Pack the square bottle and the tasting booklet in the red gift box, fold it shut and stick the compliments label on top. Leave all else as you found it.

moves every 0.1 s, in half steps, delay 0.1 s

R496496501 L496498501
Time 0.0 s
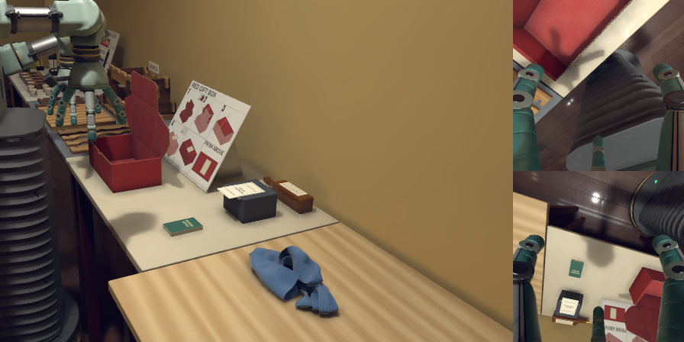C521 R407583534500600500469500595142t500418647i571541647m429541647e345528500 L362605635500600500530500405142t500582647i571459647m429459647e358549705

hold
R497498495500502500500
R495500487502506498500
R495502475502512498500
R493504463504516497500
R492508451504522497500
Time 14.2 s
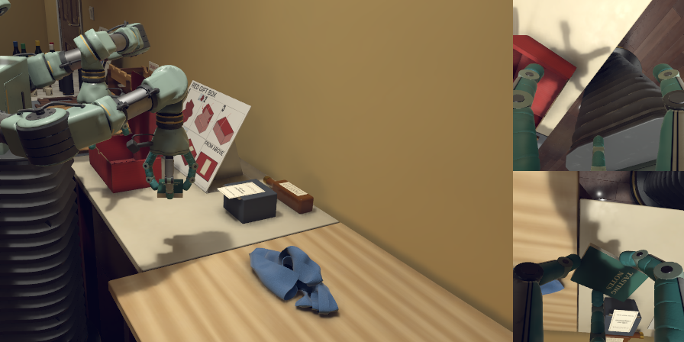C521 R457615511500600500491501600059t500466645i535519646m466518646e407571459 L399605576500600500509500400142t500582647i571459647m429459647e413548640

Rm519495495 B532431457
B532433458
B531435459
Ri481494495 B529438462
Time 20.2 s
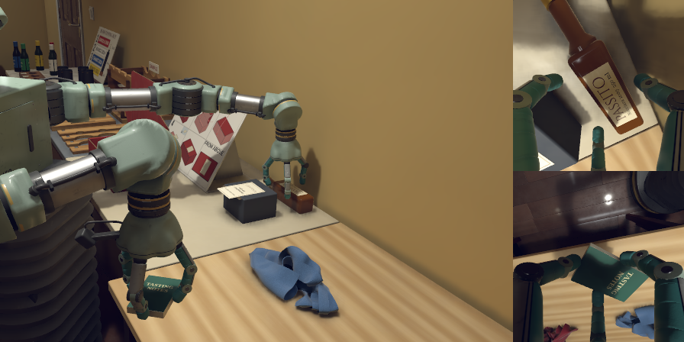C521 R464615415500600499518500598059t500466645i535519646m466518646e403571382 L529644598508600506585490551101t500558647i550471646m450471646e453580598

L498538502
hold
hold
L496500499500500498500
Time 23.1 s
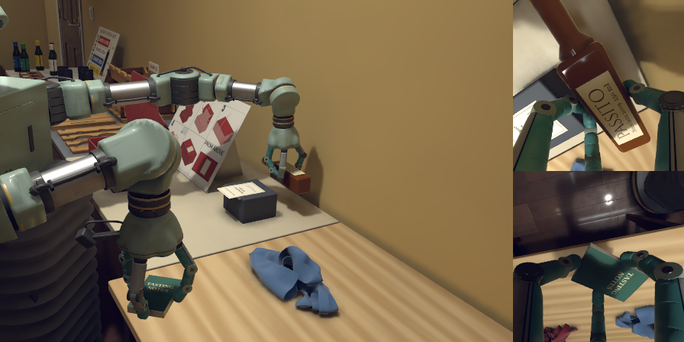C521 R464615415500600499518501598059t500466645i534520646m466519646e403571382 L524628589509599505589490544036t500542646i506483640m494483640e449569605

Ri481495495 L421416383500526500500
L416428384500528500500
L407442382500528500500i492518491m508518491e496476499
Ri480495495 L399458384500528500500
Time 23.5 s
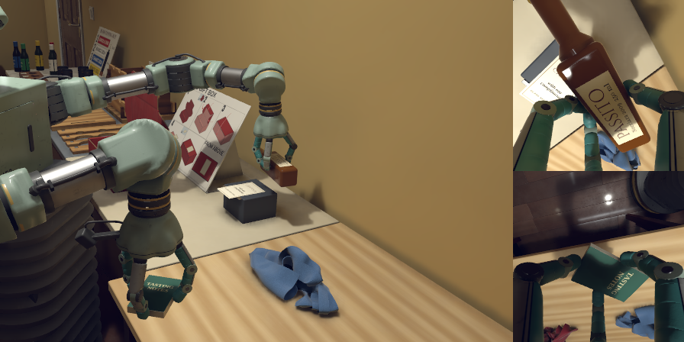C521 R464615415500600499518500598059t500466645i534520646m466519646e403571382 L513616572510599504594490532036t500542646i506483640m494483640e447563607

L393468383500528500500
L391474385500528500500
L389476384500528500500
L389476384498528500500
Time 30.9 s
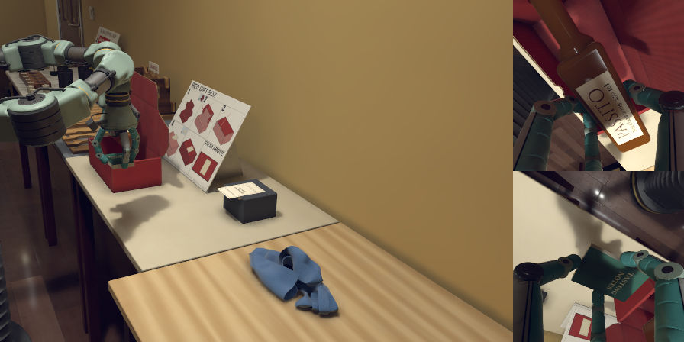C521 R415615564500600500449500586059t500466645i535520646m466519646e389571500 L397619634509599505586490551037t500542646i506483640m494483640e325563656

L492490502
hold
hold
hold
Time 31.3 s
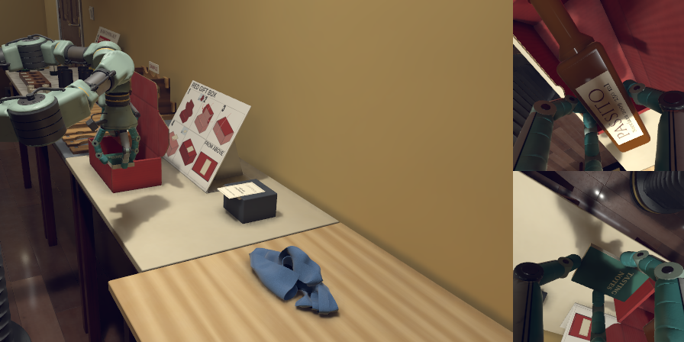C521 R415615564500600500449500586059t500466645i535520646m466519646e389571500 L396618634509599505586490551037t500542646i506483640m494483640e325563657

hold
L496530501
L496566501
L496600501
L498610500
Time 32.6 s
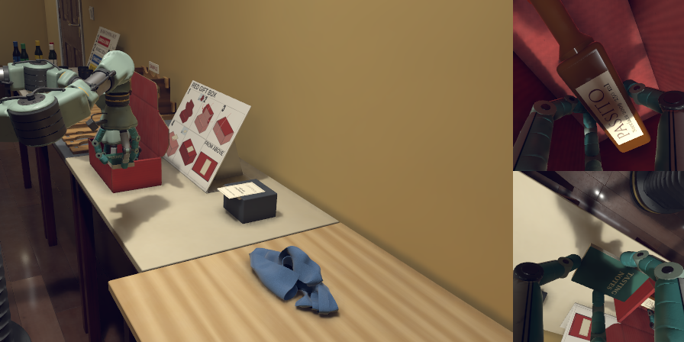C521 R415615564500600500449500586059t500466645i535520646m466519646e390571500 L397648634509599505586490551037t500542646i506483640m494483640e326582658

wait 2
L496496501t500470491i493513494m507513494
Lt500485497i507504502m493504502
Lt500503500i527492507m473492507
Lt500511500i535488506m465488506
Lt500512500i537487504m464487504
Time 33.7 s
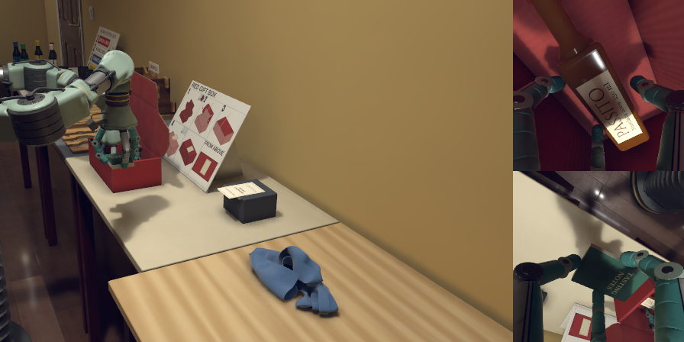C521 R415615564500600500449500586059t500466645i535520646m466519646e390571500 L397648634509599506586489551092t500553646i547472646m453472646e326582658

L500464502
L503426504m501501500
L503388504e506442489
L495362507498498498500t500492500i493504500m507504500e498426498
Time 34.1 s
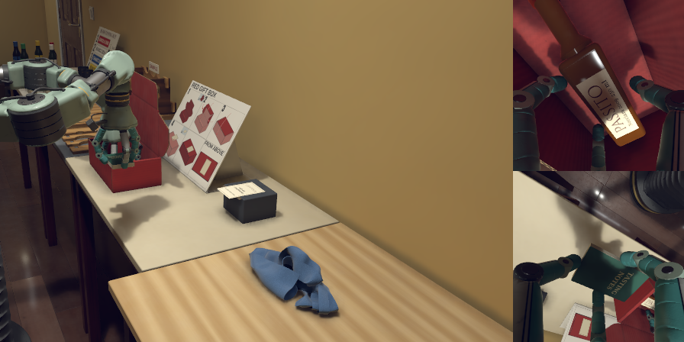C521 R415615564500600500449500586059t500466645i535520646m466519646e390571500 L397643634509599506586489551089t500553646i546474646m454473647e326577658

L486354513493498495500t500488500i489506500m510506500
L466366535486498491500t500488500i489506500m510506500
L443388562474498481500t500488500i490506500m510506500
R491500524 L422408589464496473500t500488500i490506500m510506500
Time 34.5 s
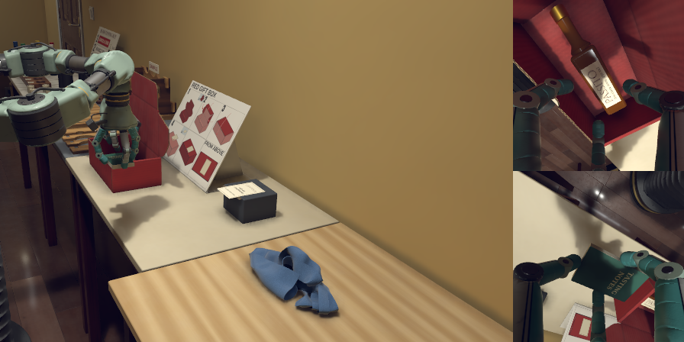C521 R415615564500600500449500586059t500466645i535520646m466519646e390571500 L396622637512599502585489552066t500540647i535479646m464479647e321566665

R478504564t500502500 L408424608454496466500t500488500i490506500m510506500
R468508604 L401430618452496463500t500499500i498501500m502501500
R461512628 L398434621450496463500t500494499i493504498m508504498
R460514637t500503499 L401434618450496463500t500499500i499501500m502501500
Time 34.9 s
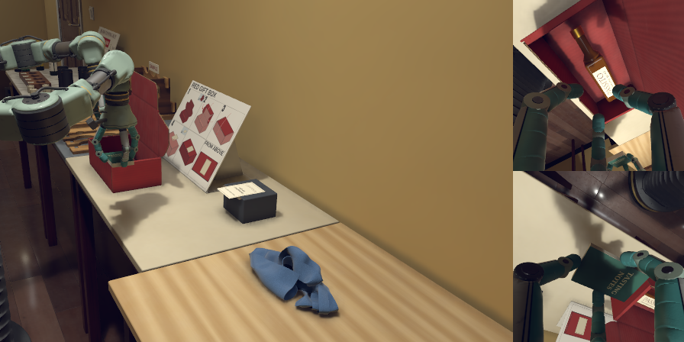C521 R412616573500600500449500586059t500466646i535520646m466519646e391572510 L383610651529594481582487556046t500530647i527484646m472484647e298571689

R461514639 L407434615450494463500t500494498i494504498m507504498
R465514640502498500500 L434432609449494461500t500499501i499501501m501501501
R472514642 L475430601449494461500t500497499i497502499m503502499
R478514643 L524426591449496461500t500493498i491505497m509505497
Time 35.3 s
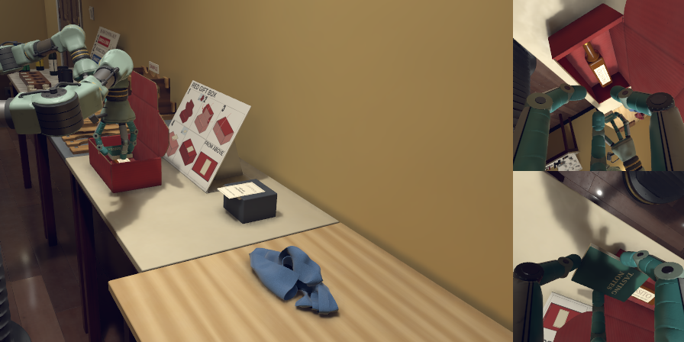C521 R407619594500600500449501586059t500466645i535520646m466519646e392573529 L371600668547578459577486562036t500526646i523487646m477487646e276580701

R484514644 L569424580449496461500t500501501i500500501m500500501
R488514641 L596424570449496461500i503498502
R489514637 L607424564450494463500m495497502
R489510618502498498500 L597432554456494466500
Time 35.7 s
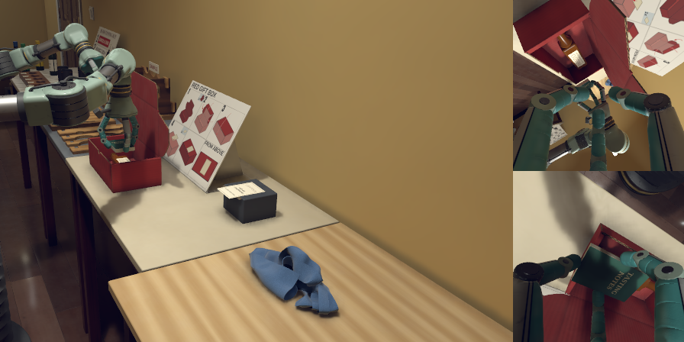C521 R404621616500600500449500586059t500466645i535520646m466519646e387573551 L381589680561554442573488567034t500526647i522488646m479488646e282583698

R491506579 L566452536
R494500542 L534472516485496487500
hold
hold
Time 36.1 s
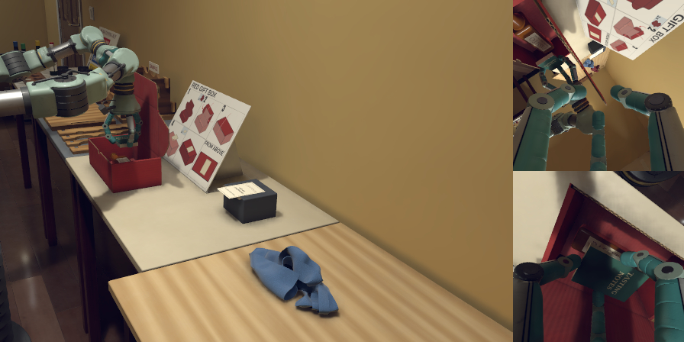C521 R403623630500600500448500585059t500466645i535520646m466519646e383573562 L391581687568537437571490570037t500526647i523487647m477487647e291582694

hold
hold
hold
hold
R498498492 L498498492
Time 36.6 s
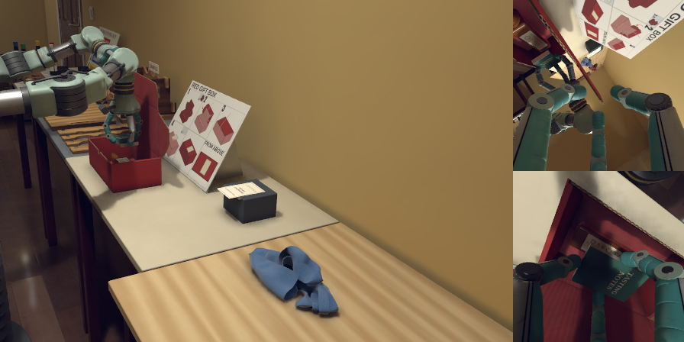C521 R403623630501600500448500585059t500466645i535520646m466519646e382573562 L391581687569536437570490571037t500526647i523487647m477487647e291582694

R500498492
L498498492
L499498494
hold
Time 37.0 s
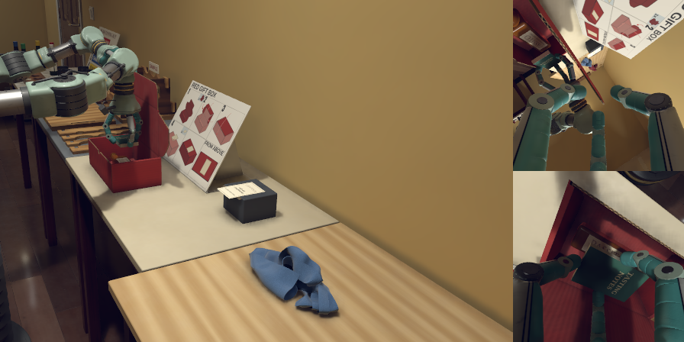C521 R403623629501600500448500585059t500466645i535520646m466519646e383573562 L391581686569536437570490571037t500526647i523487647m477487647e290582694

hold
R497530496
R497560496
R497582496
R498582498m519496495
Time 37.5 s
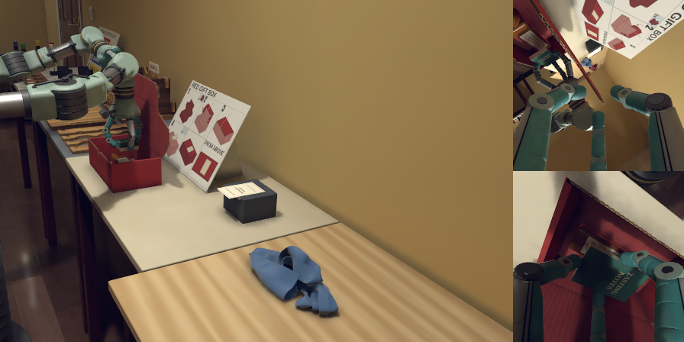C521 R403629629501600500448500585059t500466645i535520646m466519646e383578561 L391581686569536437570490571037t500526647i523487647m477487647e291582694

R498568498
R498554498
R497534496
R499518496
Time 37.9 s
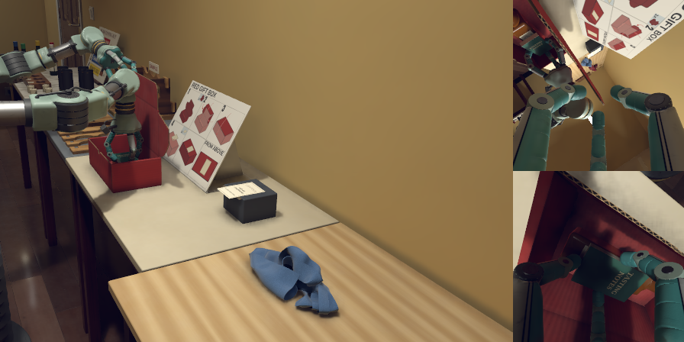C521 R403639630501600500448500585059t500466645i535520646m466519646e383584561 L392581686568536437570490571037t500526647i523487647m477487647e290582694

R499506496
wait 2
Rt500502500i486495497m514496497
Rt500501500i495499499m505499499
Rt500499500i501500500m499500500
Rt500498500i502501500m498501500
Rt500497500i502502500m498502500
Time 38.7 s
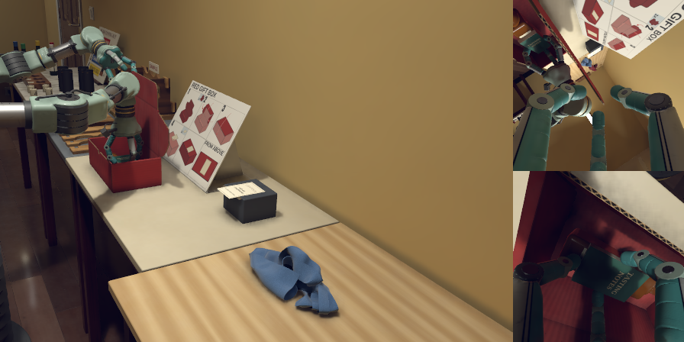C521 R403640629501600500448500585062t500465646i537520646m464519646e383585561 L391581686569536437570490571037t500526647i523487647m477487647e291582694

Rt500496500i503503500m497503500
Rt500487500i509506500m492506500
Ri507505500m493504500
Rt500491500i503502500
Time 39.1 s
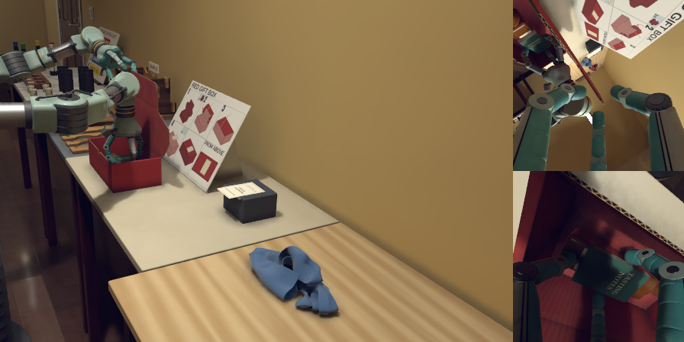C521 R403640629501600500448500585080t500454646i543525646m458524646e383585561 L392581686568536437570490571037t500526647i523487647m477487647e291582694

Rt500496501
R499494496
R499474494
R500450490t500504500i496498500m504498500
R501418484504496499500t500512500i490494500m511494500e508460490
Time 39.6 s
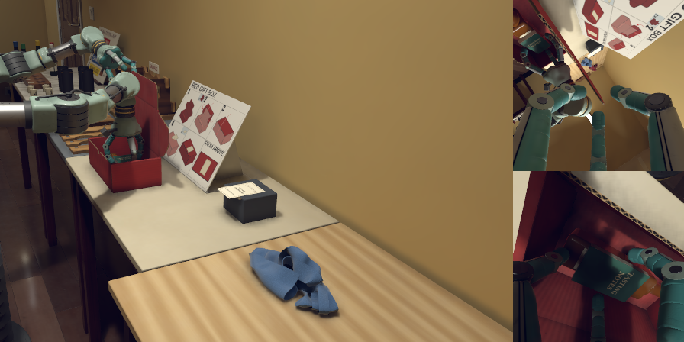C521 R403639629501600500448500585084t500450647i543525646m457524646e383583561 L392581686568536437570490571037t500526647i523487647m477487647e291582694

R504398477507490496500t500512500i490494500
R508402460518476490500t500512500i490494500m510494500
R511422443529460484500t500512500i490494500m510494500
R516444425539448480500t500511500i490494500m510495500
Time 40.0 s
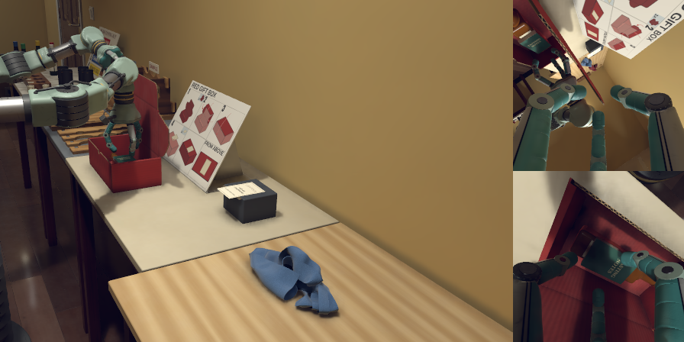C521 R404625626503600505443498582057t500464647i532519646m468518646e387577552 L391581686569536437570490571037t500526647i523487647m477487647e291582694

R518458415544440477500t500506500i496498500m504498500
R519462413548438476500t500503500i496498500m504498500
R519464413550436474500t500503499i497498499m503498499
R521466412550436474500t500507497i492495497m508495497
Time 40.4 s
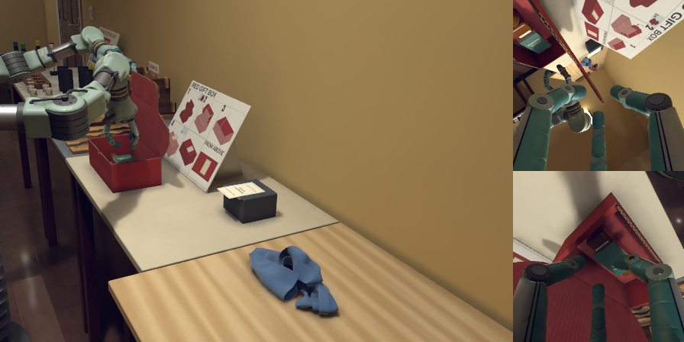C521 R408619615509595530420489559040t500473647i525515646m475514646e392583527 L392581686568536437570490571037t500526647i523487647m477487647e291582694

R525468411550436474500t500502500i499499500m502499500
R540468412550436474500t500498501m499501501
R559468417550436474500
R587470423550436474500i501501501
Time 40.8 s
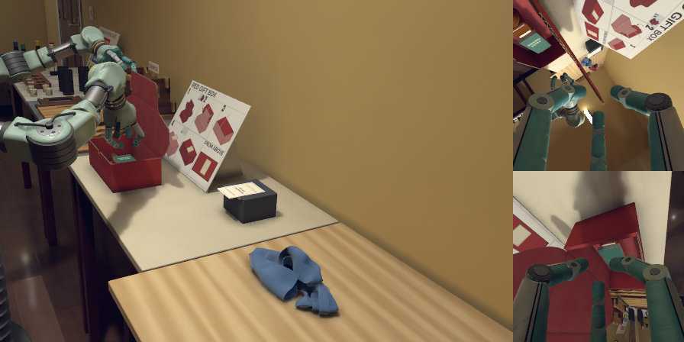C521 R412614603507583556404490526035t500475646i522513646m478513646e390591504 L392581686569536437570490571037t500526647i523487647m477487647e291582694

R610472429548438474500
R620476435546442474500
R617478442542446475500
R605480454538452478500
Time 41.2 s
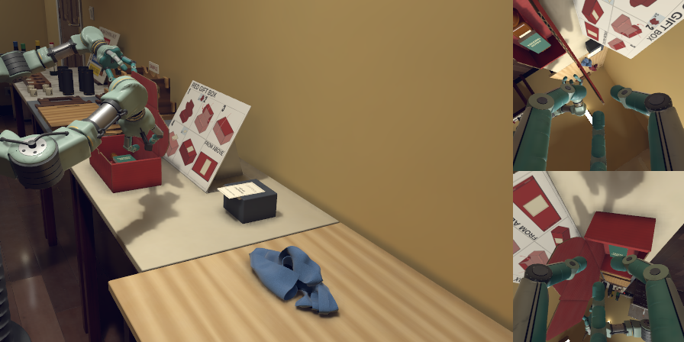C521 R428610593494566575400499493037t500474647i523513647m477513646e388594498 L392581686569537437570490571037t500526647i523487647m477487647e291582694

R584482483533460481500
R568488513525468485500
R554492536522474487500
R538494537514482489500
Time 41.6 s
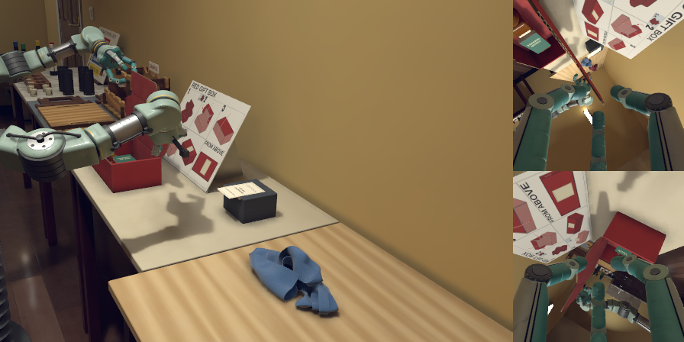C521 R441608591483554582404511473037t500474647i523513647m477513646e391590511 L392581686568537437570490571037t500526647i523487647m477487647e291582694

R522494526
R507494513505496495500
hold
R496498499
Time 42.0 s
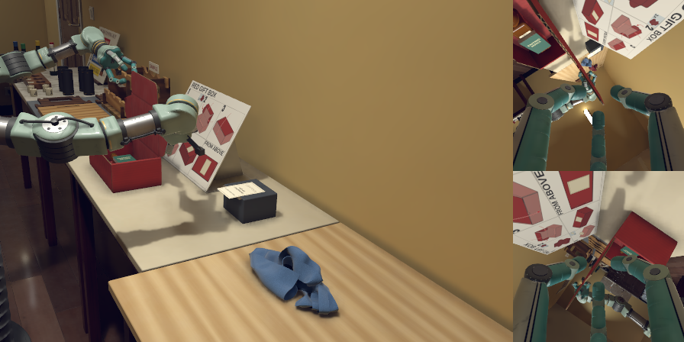C521 R445607595479550584407516468037t500474647i523513647m477513646e392586519 L392581686568536437570490571037t500526647i523487647m477487647e290582694

R496498499500500500500
hold
hold
hold
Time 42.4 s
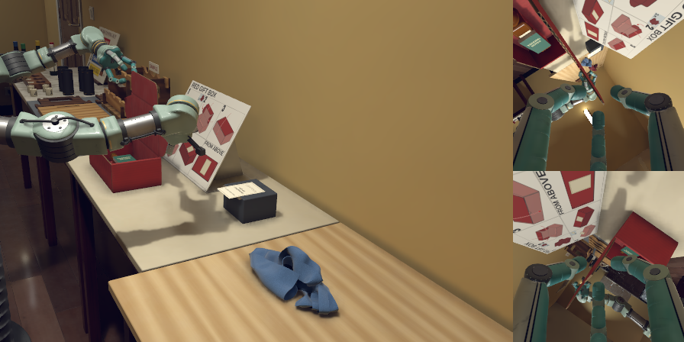C521 R446607595479550584407516467037t500474647i523513647m477513646e392586520 L392581686568536437570490571037t500526647i523487647m477487647e291582694

hold
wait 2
R491496498
R489496498
hold
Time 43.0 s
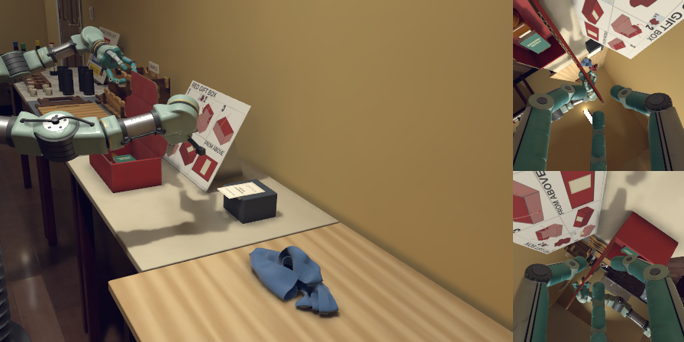C521 R445607595479550584407516467037t500474647i523513647m477513646e392586519 L392581686568536437570490571037t500526647i523487647m477487647e291582694

hold
hold
hold
L511498473
L526496448t500495500i496502500m504502500
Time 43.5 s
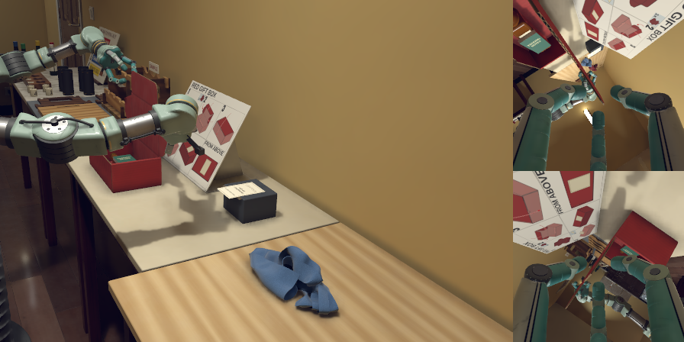C521 R445607595479550584407516467037t500474647i523513647m477513646e392587519 L392581686569536437570490571037t500526647i523487647m477487647e291582694

L540496425t500494500i490505500m510506500
L543496420t500494500i495503500m504503500
L532496436t500494500i495503500m505503500
Lt500494500i495503500m505503500
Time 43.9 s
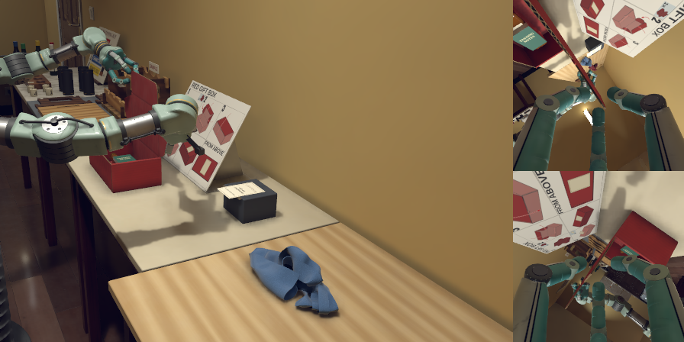C521 R445607595479550584407516467037t500474647i523513647m477513646e392587519 L398581676568537437570490570023t500520647i517490647m483490647e295584692

R494496501 L505498483t500494500
Lt500494500i495503500m505503500
Lt500494500i495503500m505503500
Lt500494499i495503499m505503499
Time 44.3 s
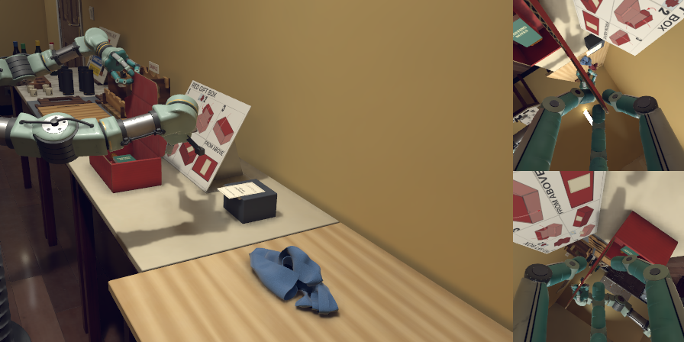C521 R445607595479550584407516467037t500474647i523513647m477513646e392587519 L399581673568537437570490571010t500513647i511493647m488493647e295584691

Lt500498499i494503499m506503499
Li494504499m506504499
hold
Lt500491496i492506494m508506494
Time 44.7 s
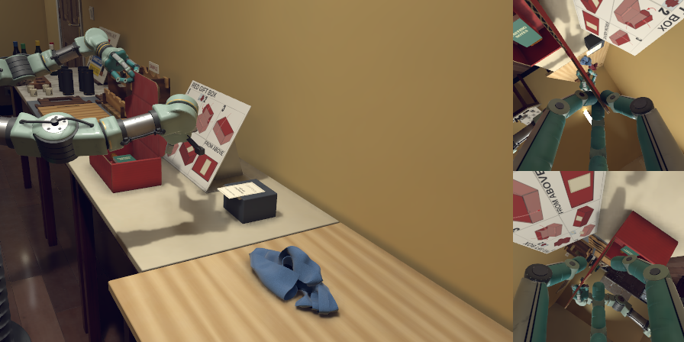C521 R445607595479550584407516467037t500474647i523513647m477513646e392587519 L399581673568537437570490571004t500512647i507495648m493495648e295584691

Lt500478487i478514481m523513481
Lt500468478i467520466m533520466
Lt500466475i465521463m535521463
L496498499501500496500
L487500495509506482500
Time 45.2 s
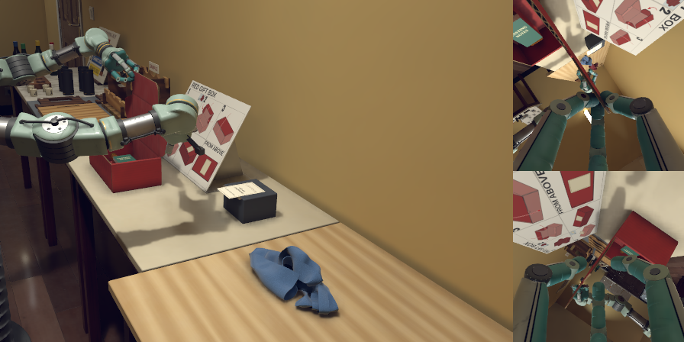C521 R445607595479550584407516467037t500474647i523513647m477513646e392587519 L399581673568536436571490570000t500510647i505496646m495496646e296584691

L478504490517514464500m534521464
L469508486527520450500
L466512482531522443500t500468476
L466516482535524440500
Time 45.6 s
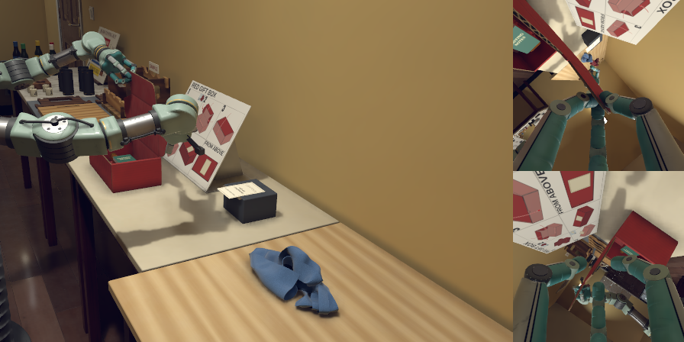C521 R445607595479550584407516467037t500474647i523513647m477513646e392587519 L396582671569529434572468562000t500510647i504495645m494496646e292590693

L468520484537524442500i467522464
L470524484539524441500
L473528485540522443500
L475534487542522445500i469522465
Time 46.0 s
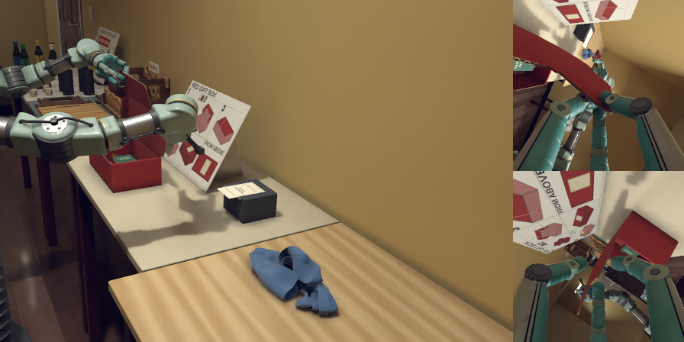C521 R445607595479550584407516467037t500474647i523513647m477513646e392587519 L391583668568522430564437543000t500510646i502495644m493498646e288597694

L477540488544520446500
L482544491547520450500i471521467
L484546491549518451500i475519472
L488550492552516453500i479518476
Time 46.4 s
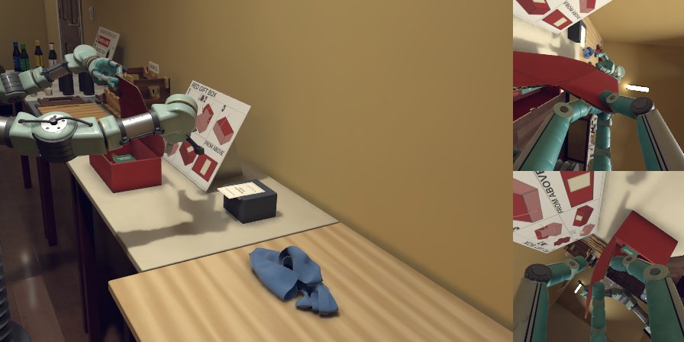C521 R445607595479550584407516467037t500474647i523513647m477513646e392587520 L388586667566519428546414520003t500511647i495498640m489504645e285601694

L491554494554514452500i478518473
L495558497556514454500i479518474
L500560498556512456500e493530493
L502558500556510456500
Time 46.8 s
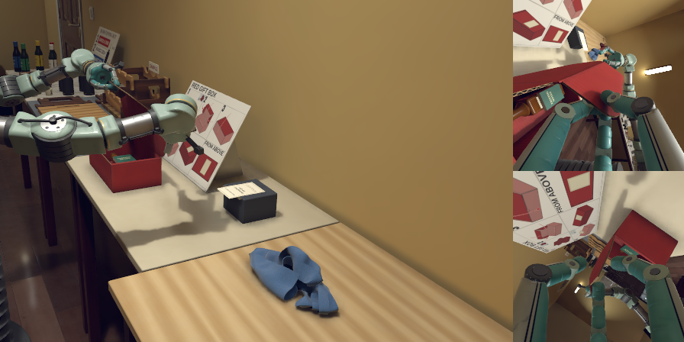C521 R445607595479550584407516467037t500474647i523513647m477513646e392587520 L386592666567522429522403492004t500512647i494498640m489504646e283605694

L502552498556508456500
L502546498556504456500
L502544498556502456500i477519472m539516462
L506542501556500456500
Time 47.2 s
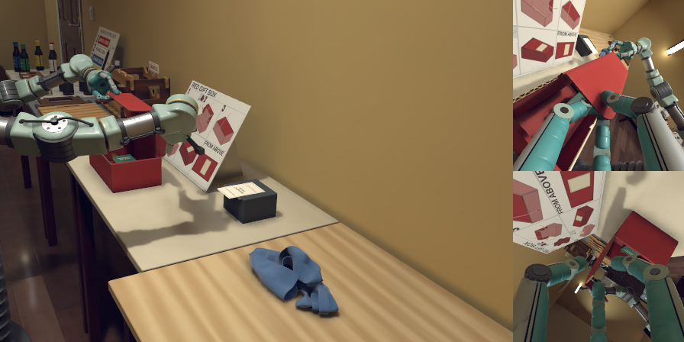C521 R445607595479550584407516467037t500474647i523513647m477513646e392587519 L387598666571525434498407463003t500511647i495496641m489502646e281609694

L509542502556498454500
L513540504552498453500
L515540505549496449500
L516538507546496446500
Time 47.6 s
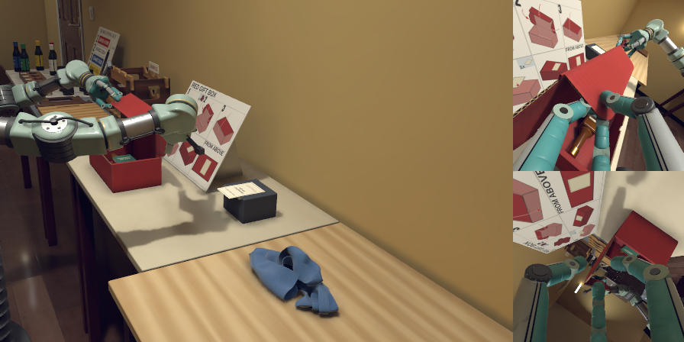C521 R445607595479550584407516467037t500474647i523513647m477513646e392587519 L389603667577523441477424440003t500511646i495495641m490501647e278614693

L518536507542496447500t500468477m539519461
L513530505531498459500
L507520503516498478500t500475485i481516480m531516473
L500508498501500504500t500491496i493507494m512506493
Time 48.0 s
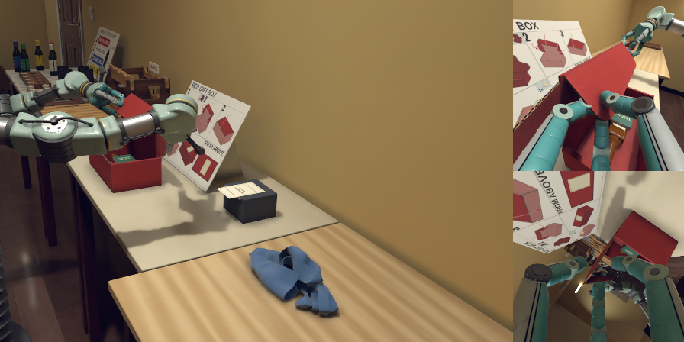C521 R445607595479550584407516467037t500474647i523513647m477513646e392587519 L391606669583513445461443427003t500511646i495494641m489500647e277621690

L493498495487500525500t500501500i501500500m499500500
L490490492479500539500t500502500i502500500m499500500
L488484490474500544500t500503499i503499499m498499499
L487480488470500545500t500503499i503499500m498499499
